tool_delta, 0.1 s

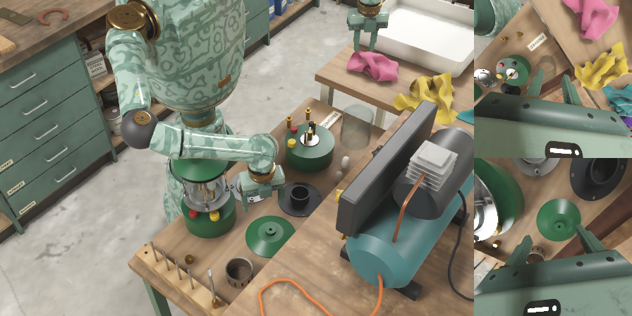R 2 1082 869, 0 100 1, 98 0 20, 86. L 329 901 1317, 1 100 0, 100 -1 1, 36. Base. Camera 1209, -5 72 69, 100 6 0

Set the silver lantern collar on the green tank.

R450462513500499502503 L500500500 B500500500
